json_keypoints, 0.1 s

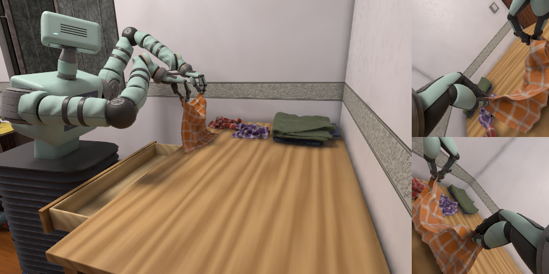R 539 105 982, 30 5 -95, 94 16 31, 0, tips 14 35 104, 18 46 106, 5 42 105. L 565 276 984, 32 -12 -94, -88 33 -34, 0, tips 12 -35 105, 18 -41 105, 3 -38 105. Base. Camera 843 -876 1160, -22 93 -31, 98 21 -4
{"right": {"points": [501.9, 98.1, 1095.7, 529.1, 103.0, 978.5, 547.9, 106.3, 984.7], "thumb": [14.5, 34.9, 103.9], "index": [18.3, 46.0, 105.8], "middle": [4.6, 42.4, 104.6]}, "left": {"points": [526.2, 290.8, 1096.2, 556.0, 279.7, 980.1, 573.6, 273.2, 987.0], "thumb": [12.2, -35.4, 104.6], "index": [18.0, -40.9, 105.1], "middle": [3.4, -37.7, 105.3]}, "base": [0.0, 0.0, 0.000]}

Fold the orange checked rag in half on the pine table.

{"right": {"points": [502.0, 98.3, 1095.8, 529.2, 103.2, 978.6, 547.9, 106.4, 984.8], "thumb": [17.0, 64.2, 87.6], "index": [15.7, 23.9, 93.8], "middle": [3.7, 33.9, 99.9]}, "left": {"points": [526.2, 290.5, 1095.6, 556.1, 279.4, 979.5, 573.7, 272.9, 986.4], "thumb": [17.4, -67.4, 86.1], "index": [14.8, -20.0, 93.4], "middle": [4.6, -26.7, 98.4]}, "base": [0.1, 0.1, 0.000]}
